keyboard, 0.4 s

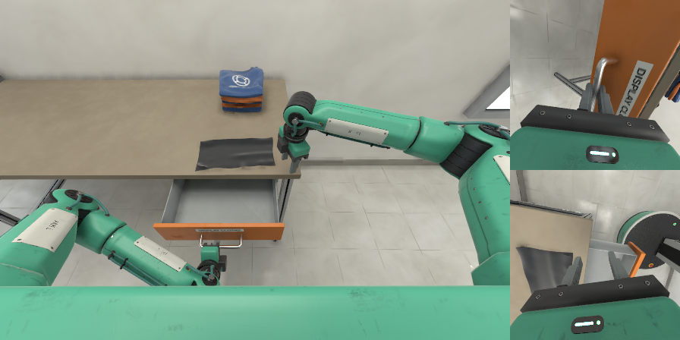R 112 523 435, -1 100 0, 34 0 -94, 51. L -131 716 226, -1 67 75, -1 -75 67, 12. Base. Head 0 52. Camera 1408, 0 79 61, 100 0 0

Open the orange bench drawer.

L> s10 x12
